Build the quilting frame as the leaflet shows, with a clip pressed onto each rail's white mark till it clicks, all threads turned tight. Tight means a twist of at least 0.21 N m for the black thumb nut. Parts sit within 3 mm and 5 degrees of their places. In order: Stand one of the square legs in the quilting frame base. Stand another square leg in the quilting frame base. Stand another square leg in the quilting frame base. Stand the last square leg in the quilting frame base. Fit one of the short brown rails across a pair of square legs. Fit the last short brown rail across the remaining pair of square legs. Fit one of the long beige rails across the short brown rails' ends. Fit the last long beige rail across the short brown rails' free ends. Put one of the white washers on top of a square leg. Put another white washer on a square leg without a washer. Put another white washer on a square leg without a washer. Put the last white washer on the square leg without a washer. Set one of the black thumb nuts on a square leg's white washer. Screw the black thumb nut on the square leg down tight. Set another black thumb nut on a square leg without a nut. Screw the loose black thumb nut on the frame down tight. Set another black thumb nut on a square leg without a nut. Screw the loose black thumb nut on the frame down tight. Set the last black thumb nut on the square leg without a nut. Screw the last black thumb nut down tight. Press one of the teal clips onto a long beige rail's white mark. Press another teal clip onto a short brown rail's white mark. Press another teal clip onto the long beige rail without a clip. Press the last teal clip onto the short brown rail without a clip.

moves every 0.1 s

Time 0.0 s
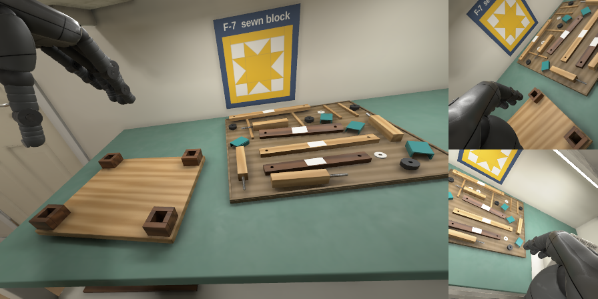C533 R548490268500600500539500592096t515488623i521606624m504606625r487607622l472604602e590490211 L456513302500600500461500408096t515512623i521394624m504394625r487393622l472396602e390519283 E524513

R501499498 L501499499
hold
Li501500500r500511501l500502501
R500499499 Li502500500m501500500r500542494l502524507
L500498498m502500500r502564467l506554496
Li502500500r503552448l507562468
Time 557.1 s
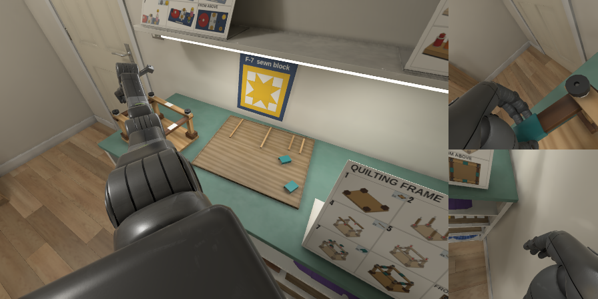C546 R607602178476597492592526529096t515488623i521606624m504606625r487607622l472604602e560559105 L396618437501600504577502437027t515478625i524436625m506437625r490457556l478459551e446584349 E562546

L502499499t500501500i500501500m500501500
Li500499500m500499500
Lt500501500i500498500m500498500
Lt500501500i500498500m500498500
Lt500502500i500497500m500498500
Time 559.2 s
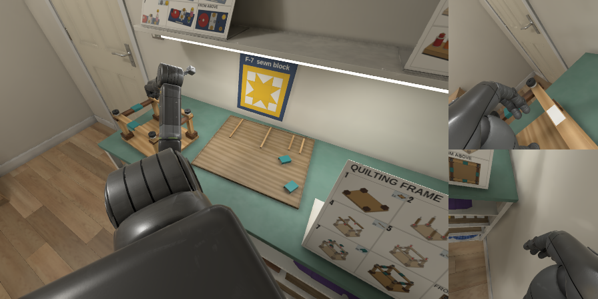C546 R607602178476597492592525529096t515488623i521606624m504606625r487607622l472604602e559559105 L438603423483596523567528431043t515483624i524425625m506424625r490460566l479461559e460612333 E562546

L559498480505506505500
L558499481505506504500e513515484
L558501481504506504500e512513486
L557502481503506503500e513511488
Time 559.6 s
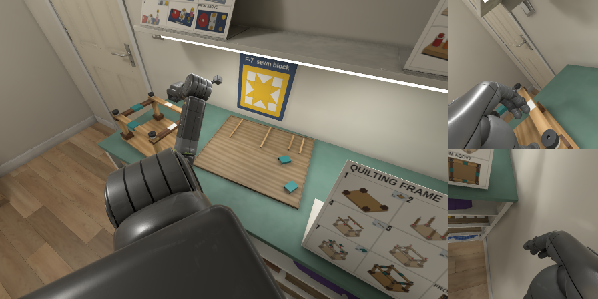C546 R607603178476597492592525529096t515488623i521606624m504606625r487607622l472604602e559559105 L457602416479593531560537429043t515483624i524425625m506424625r490460566l479461559e465619327 E562546

L558503481502507502500
L558503481501507502500
L557504482500506501500
L557504482500506500500
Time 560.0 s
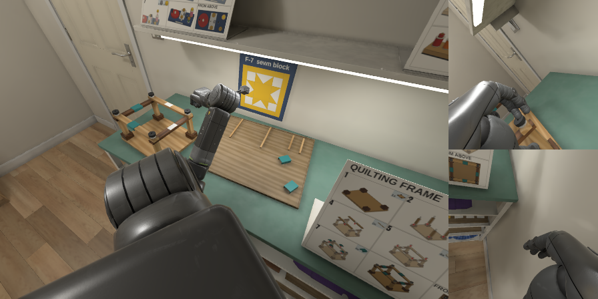C546 R607603178476597492592525529096t515488623i521606624m504606625r487607622l472604602e559559105 L483603407479591535551541424043t515483624i524425625m506424625r490460566l479461559e473622323 E562546

L556505482499506500500e522503497
L557506481498507499500e526503496
L556508482496506498500e539504489
L556509483495506498500e539502490
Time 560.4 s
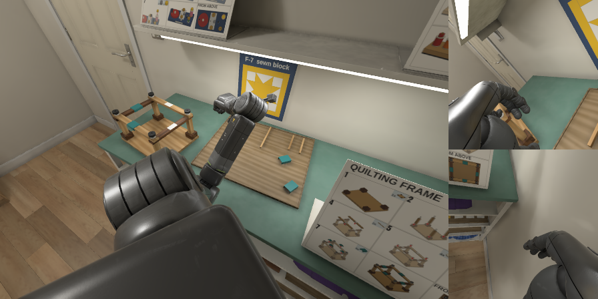C546 R607602178476597492592525529096t515488623i521606624m504606625r487607622l472604602e559559105 L506606399483592535545539419043t515483624i524425625m506424625r490460566l479461559e485624321 E562546

L555509483495506498500e531499494
L554511483494506498500e528498496
L553513484493506497500e531497493
L554515484492506496500e532496491
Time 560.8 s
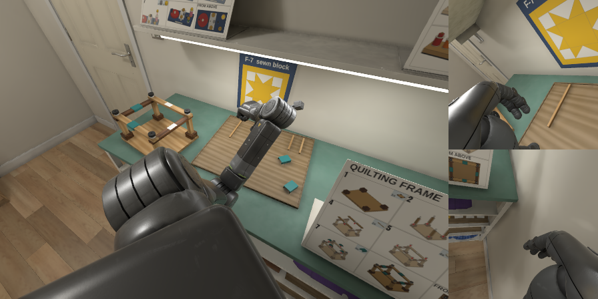C546 R606603178476597492592526529096t515488623i521606624m504606625r487607622l472604602e559559106 L528610392488595529539531413043t515483624i524425625m506424625r490460566l479461559e497623318 E562546

L552517484492506496500
L552519484491506497500
L551523485491505497500
L548526486491504497500
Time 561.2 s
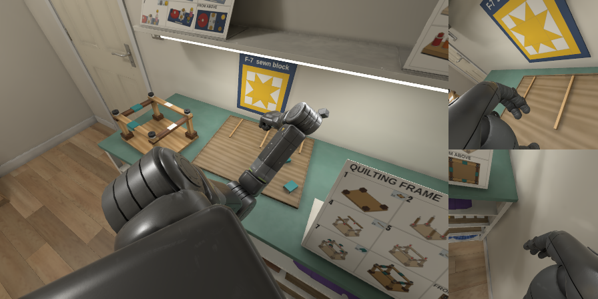C546 R606603178476597493592526529096t515488623i521606624m504606625r487607622l472604602e559559106 L549618385494598518533519408043t515482624i524425625m506424625r490460566l479461559e509621313 E562546

L544533487491504496500
L537538490491504496500
L526539493491504497500
L515534497492503498500
